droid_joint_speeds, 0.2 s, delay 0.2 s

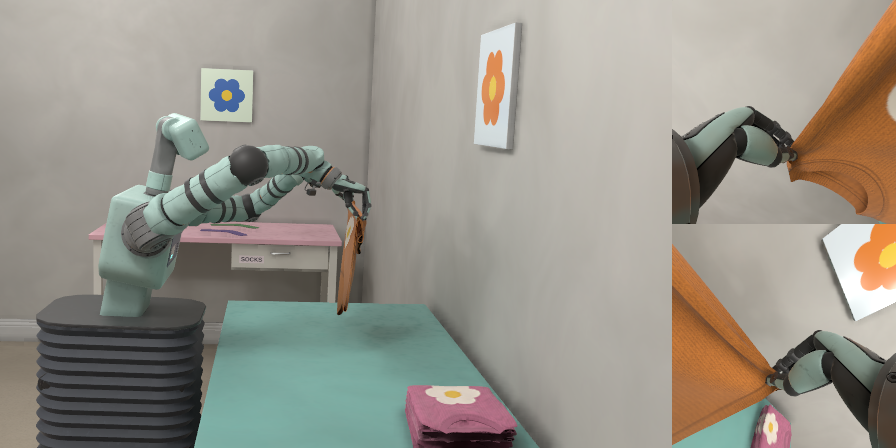R joints 130 53 -94 94 -139 91 -135, 621 -107 393, 29 -19 -94, 95 -3 30, 0, tips 17 28 105, 18 42 105, 3 37 105. L joints 71 66 -26 111 60 -109 78, 619 321 392, 50 36 -79, -82 -8 -56, 0, tips 12 -33 105, 18 -45 105, 4 -38 105. Torso joints 193. Base. Camera 408 -2089 656, 7 99 -14, 100 -7 4

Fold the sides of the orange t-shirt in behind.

[-0.10, -0.22, -0.01, -0.44, -0.07, -0.19, -0.01, 1.00, 0.000, 0.000, 0.000, 0.000, 0.000, 0.000, 0.000, 0.000, 0.000, 0.07, -0.15, -0.10, -0.38, -0.43, 0.46, -0.20, 1.00, 0.000, 0.000, 0.000, 0.000, 0.000, 0.000, 0.000, 0.000, 0.000, 0.000, 0.000, 0.000, 0.00]
